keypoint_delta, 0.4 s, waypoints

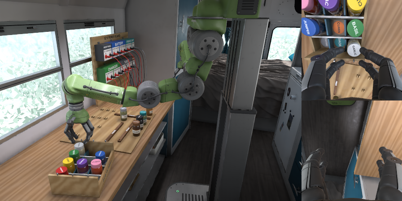R 252 464 1634, 0 100 0, -99 0 12, 126, tips 18 -74 147, 18 74 147, -18 74 147, -18 -74 147. L -313 515 838, -1 100 1, -100 -1 8, 36, tips 19 26 146, 18 -26 146, -18 -26 146, -18 26 146. Base. Camera 634, 0 37 93, 100 0 0

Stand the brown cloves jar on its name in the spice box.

R501500501r500500500 L609470605497501500506501499t500500500i500500500m500500500r500500500 B500500500
